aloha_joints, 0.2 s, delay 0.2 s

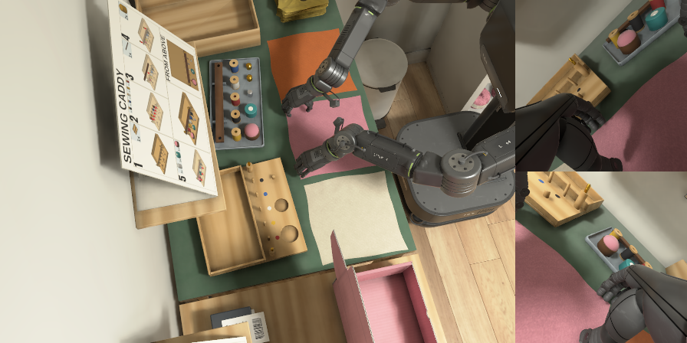R joints 97 18 -116 69 -110 49 -114, 679 -84 24, 0 0 -100, 100 -1 0, 48, tips 13 9 105, 18 70 105, 3 70 105, -10 70 102, -23 72 92. L joints 93 21 -109 68 66 -51 61, 685 102 24, 0 0 -100, -100 1 0, 48, tips 12 -9 104, 18 -70 105, 3 -69 105, -10 -70 102, -23 -72 92. Torso joints 612. Base. Camera 893 640 1458, -3 -36 -93, -98 20 -4
[1.619, 0.372, -1.899, 1.194, 1.150, -0.893, 1.058, 0.60, 0.012, -0.009, 0.104, 0.018, -0.070, 0.105, 0.003, -0.069, 0.105, -0.010, -0.070, 0.102, -0.023, -0.072, 0.092, 1.692, 0.308, -2.033, 1.203, -1.924, 0.859, -1.984, 0.60, 0.013, 0.009, 0.105, 0.018, 0.070, 0.105, 0.003, 0.070, 0.105, -0.010, 0.070, 0.102, -0.023, 0.072, 0.092, 0.612, 0.000, 0.000, 0.000]

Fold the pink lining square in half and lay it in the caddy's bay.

[1.618, 0.367, -1.913, 1.189, 1.153, -0.882, 1.064, 0.60, 0.012, -0.008, 0.104, 0.018, -0.070, 0.105, 0.003, -0.069, 0.105, -0.010, -0.070, 0.102, -0.023, -0.072, 0.092, 1.685, 0.305, -2.035, 1.197, -1.930, 0.852, -1.981, 0.60, 0.013, 0.009, 0.105, 0.018, 0.070, 0.105, 0.003, 0.069, 0.105, -0.010, 0.070, 0.102, -0.023, 0.072, 0.092, 0.612, 0.000, 0.000, 0.000]
